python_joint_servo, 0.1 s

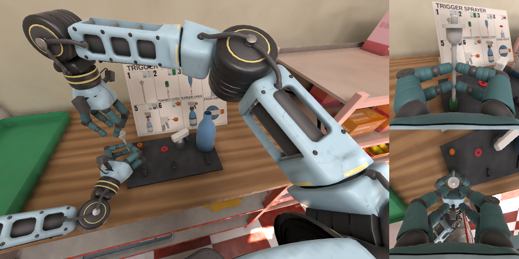R joints 115 0 -98 62 -65 95 2, 488 48 214, 0 0 -100, -50 -86 1, 18, tips 19 -17 131, 19 17 131, -19 17 131, -19 -17 131. L joints 91 39 -130 121 -43 -63 -142, 519 30 96, 85 -53 0, -53 -85 0, 1, tips 19 8 108, 19 -9 108, -19 -9 108, -19 8 108. Torso joints 621. Head -25 45. Camera 128 -33 503, 64 -30 -71, -42 -91 0
right.servo_j([1.999, -0.005, -1.709, 1.088, -1.129, 1.654, 0.038])
right.gripper.move(0.018)
right.move_thumb(0.019, -0.017, 0.131)
right.move_index(0.019, 0.017, 0.131)
right.move_middle(-0.019, 0.017, 0.131)
right.move_ring(-0.019, -0.017, 0.131)
left.servo_j([1.588, 0.683, -2.273, 2.114, -0.742, -1.097, -2.472])
left.gripper.move(0.001)
left.move_thumb(0.019, 0.008, 0.108)
left.move_index(0.019, -0.009, 0.108)
left.move_middle(-0.019, -0.009, 0.108)
left.move_ring(-0.019, 0.008, 0.108)
torso.move(0.621)
head.move(-0.435, 0.788)

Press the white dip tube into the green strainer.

right.move_thumb(0.019, -0.018, 0.131)
left.servo_j([1.583, 0.680, -2.274, 2.109, -0.747, -1.097, -2.469])
left.gripper.move(0.000)
left.move_thumb(0.019, 0.004, 0.106)
left.move_index(0.019, -0.001, 0.101)
left.move_middle(-0.019, -0.001, 0.102)
left.move_ring(-0.019, 0.001, 0.103)
